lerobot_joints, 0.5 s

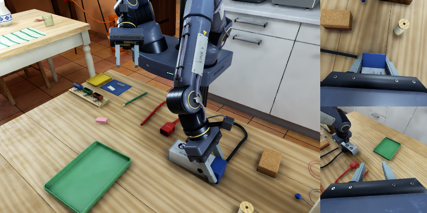R joints -42 30 -5 114 42 -9 119, 477 104 216, 61 53 -59, 70 -71 10, 47. L joints 1 53 -29 76 -36 46 100, 538 478 25, -3 50 -86, 100 6 0, 55. Torso joints 466. Camera 937 605 547, -62 -50 -60, -61 79 -2
{"right_j1.pos": -41.8, "right_j2.pos": 30.0, "right_j3.pos": -5.3, "right_j4.pos": 114.3, "right_j5.pos": 42.2, "right_j6.pos": -8.6, "right_j7.pos": 119.0, "right_grip.pos": 42, "left_j1.pos": 1.4, "left_j2.pos": 52.6, "left_j3.pos": -29.3, "left_j4.pos": 76.5, "left_j5.pos": -36.5, "left_j6.pos": 45.7, "left_j7.pos": 100.4, "left_grip.pos": 50, "t1.pos": 466.3}

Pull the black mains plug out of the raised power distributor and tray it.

{"right_j1.pos": -43.1, "right_j2.pos": 32.0, "right_j3.pos": -4.6, "right_j4.pos": 113.9, "right_j5.pos": 43.6, "right_j6.pos": -11.9, "right_j7.pos": 120.1, "right_grip.pos": 42, "left_j1.pos": -0.6, "left_j2.pos": 49.8, "left_j3.pos": -29.6, "left_j4.pos": 76.5, "left_j5.pos": -35.1, "left_j6.pos": 49.7, "left_j7.pos": 100.9, "left_grip.pos": 41, "t1.pos": 466.4}
